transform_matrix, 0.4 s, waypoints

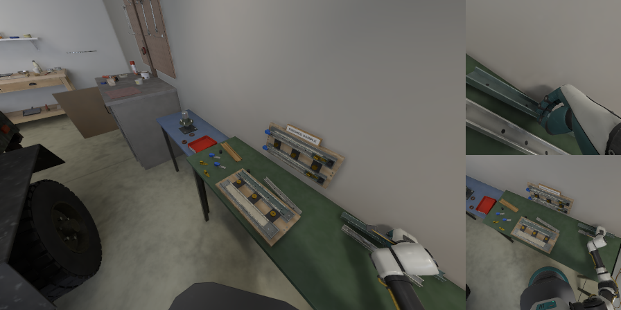R 445 -539 24, 17 -14 -98, 74 -63 22, 0, tips 15 42 123, 26 52 125, 7 54 125, -10 40 63, -21 39 57. Base. Camera 75 11 698, 75 16 -64, 20 -98 0
matrix: 0.647 0.743 0.170 0.445 0.762 -0.631 -0.143 -0.539 0.001 0.222 -0.975 0.024; gripper: 0.000; thumb: 0.015 0.042 0.123; index: 0.026 0.052 0.125; middle: 0.007 0.054 0.125; ring: -0.010 0.040 0.063; little: -0.021 0.039 0.057
base: 0.000 0.000 0.000

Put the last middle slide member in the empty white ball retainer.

matrix: 0.647 0.743 0.173 0.439 0.763 -0.630 -0.146 -0.532 0.000 0.227 -0.974 0.065; thumb: 0.022 0.080 0.100; index: 0.018 0.033 0.114; middle: 0.005 0.032 0.111; ring: -0.010 0.040 0.059; little: -0.020 0.039 0.055
